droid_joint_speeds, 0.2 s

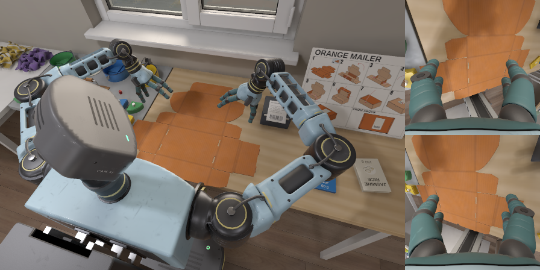R joints 90 49 -83 89 -72 81 -50, 526 -159 158, 0 41 -91, 0 -91 -41, 112, tips 19 -66 131, 19 66 131, -19 66 131, -19 -66 131. L joints 95 50 -91 87 -68 80 -55, 527 180 155, -1 -40 -92, -1 -92 40, 112, tips 19 66 131, 19 -66 131, -19 -66 131, -19 66 131. Torso joints 637. Base. Camera -61 -253 821, 54 23 -81, 29 -95 -7

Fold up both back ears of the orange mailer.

[0.00, -0.01, 0.00, 0.00, 0.00, 0.00, 0.00, 0.00, 0.000, 0.000, 0.000, 0.000, 0.000, 0.000, 0.000, 0.000, 0.000, 0.000, 0.000, 0.000, 0.02, 0.00, -0.02, -0.03, 0.02, 0.00, -0.03, 0.00, 0.000, 0.000, 0.000, 0.000, 0.000, 0.000, 0.000, 0.000, 0.000, 0.000, 0.000, 0.000, -0.001, 0.000, 0.000, 0.00]
